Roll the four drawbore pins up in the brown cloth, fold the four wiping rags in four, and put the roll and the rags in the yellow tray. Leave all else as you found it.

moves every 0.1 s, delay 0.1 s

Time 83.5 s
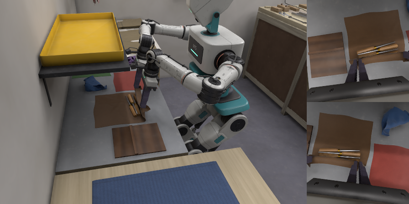C534 R476673542479598496479500598008e491614620 L487673495479598495479500598007e555619446

R485503496 L486503497500500499500e492499505
R485504496500500500500 L487504497e494498504
R486504497 L487505497500500500500
R486506498 L487506498
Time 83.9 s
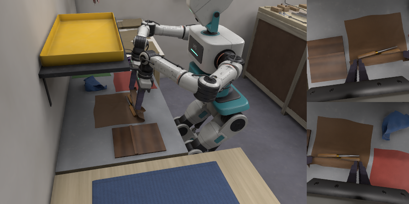C534 R470675540480598496479500598008e491615618 L481675493481598495479500598007e552619448

R487507497 L488507498
R488510497500500501500 L488509497500500501500
R488511498500500502500 L489510497
R490509498 L492509498500500501500
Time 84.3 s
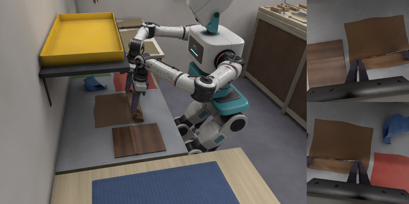C534 R464679539479598496479500598008e491617616 L476679492480598496479500598007e549621450

R494505499 L495507499
R497503500
R499501500
L499499500
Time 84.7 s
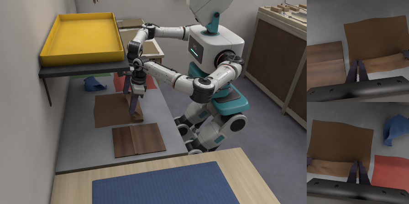C534 R462681539478597496479500598008e491618615 L474681492480598496479500598007e548622451

hold
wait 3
R499500501500500500504 L500500500500500500504
L500500499
R499500502500500500511 L501500498500500500512
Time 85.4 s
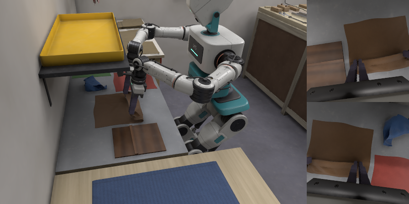C534 R462681539478597496479500598008e491618615 L474681492480598496479500598007e548622451

R500500502 L501500498
R500500502500500500509 L500500498500500500518
R500500502 L500500498
R499499502500500500505 L501500498500500500505
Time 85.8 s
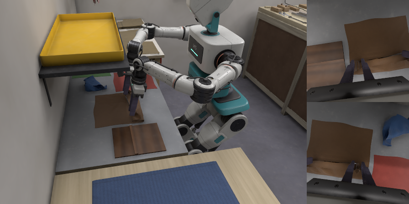C534 R461681540478597496479500598026e491618616 L474681491480598496479500598027e549622450

R500498502500500501500 L501499497500500501500
R500497503500500502503 L500497497500500502500
R501493503499500502500 L501493497499500503500
R501490503499500503500 L502489498499500503504
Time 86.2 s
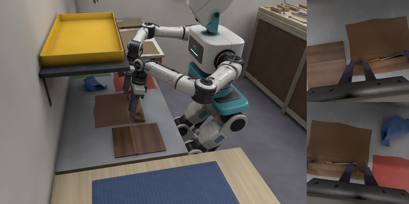C534 R461680541477597495479500598034e491618617 L474680490478598496479500598032e550622449

R502488503499500503500 L503488498499500503500
R503488503500500503500 L503489498499500503500
R504488503500500503500 L504488499499500504500
R505487503499500503500 L505487500500500504500
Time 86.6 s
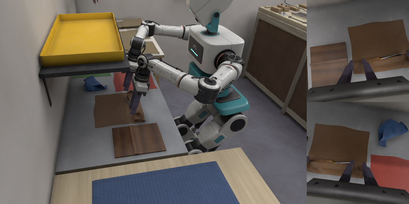C534 R462675542472596494479500598034e491615620 L475675489474596494479500598036e553621448

R506486503499500503500 L506487500500500503500
R507487502500500503500 L507487501499500503500
R506490501500500502500 L506489501499500503500
R505493501 L504493500
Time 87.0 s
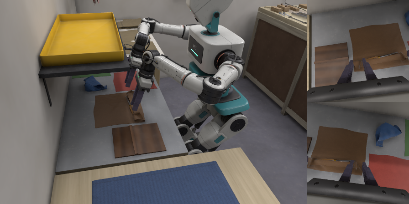C534 R465669543467594493479500598034e491612622 L478670489468595493479500598036e556619446

R502497501500500500500 L502497500
L500499500500500500500
L500500500
Le501496500
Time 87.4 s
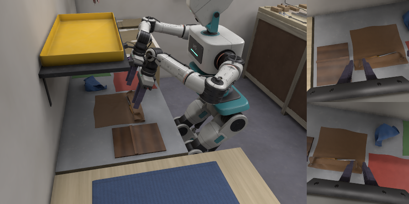C534 R466668543467594493479500598034e492610623 L479667489467594493479500598036e557619445

hold
hold
R500498508500500501503 L503502505500500499509
R499496517500500502500 L507503511500500499527
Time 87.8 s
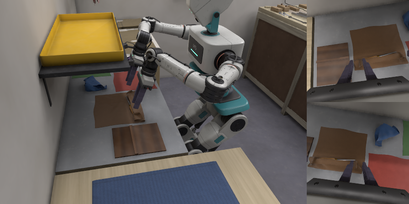C534 R466668543467594493479500598034e492611623 L479668489467594493479500598036e557618445

R498494525499500503500 L510505517500500499500
R498493530499500503500 L510507521501500498532
R498494533499500503500 L509508522501500497500
R498496534499500503500 L506508522500500497515
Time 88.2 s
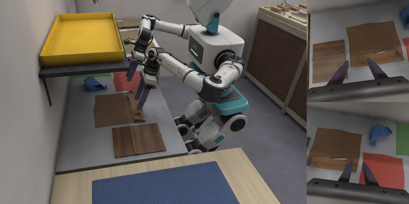C534 R465666552463593492479500598037e492610634 L482669494468594493479500598073e555618446

R499497534499502503500 L502509523500500498500
R499498533498504503503 L499510522501500498513
R500499533496507502500 L497510522501500498500
R500500534495510502500 L495510523501500499514
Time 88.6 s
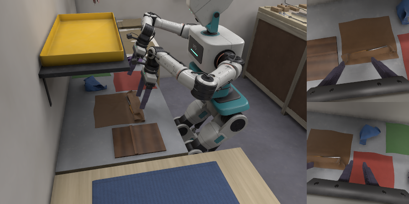C534 R465664568458590490482502598037e494610650 L484674505472596494478500598109e549619451

R501501534495511502500 L494511523500500499500
R502501532495510502500 L495512522500500498505
R501500526496508502500 L496510518e488501511
R501500518497506501500 L496506512e492500508
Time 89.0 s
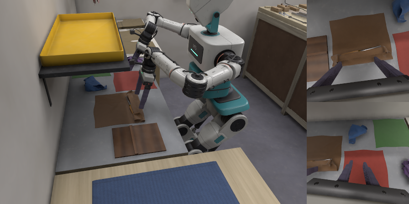C534 R465664583453588489496510599040e499613665 L482679515474596494478500598128e541620457

R501500509 L498503506e497499503
R500500503500501500500
hold
hold
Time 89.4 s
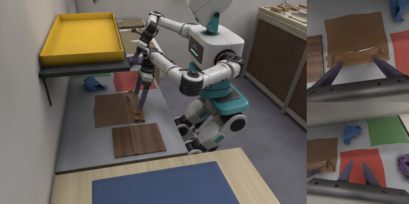C534 R465664588451587489501513599040e502614670 L481680519475597494478500598128e538620460

L498501499
L495502499
L493504499
L492504499
